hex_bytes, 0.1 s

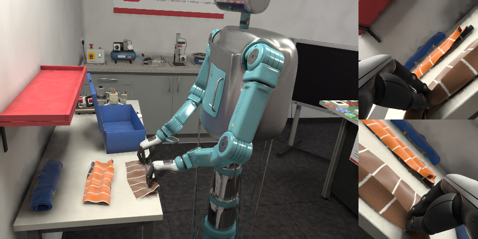R -118 746 1298, -17 98 -4, -96 -17 -23, 0, tips 15 36 126, 22 48 125, 3 51 128. L -73 738 1117, -46 88 -7, 87 47 13, 0, tips 15 -41 126, 27 -49 125, 4 -49 127. Base. Camera 768, 2 37 93, 100 -6 0

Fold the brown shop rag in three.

8028137D77C47FC7FFFFF8008008008008008008008008007FE7E17DD8157FB803FFF800800800800800800800800800800800800
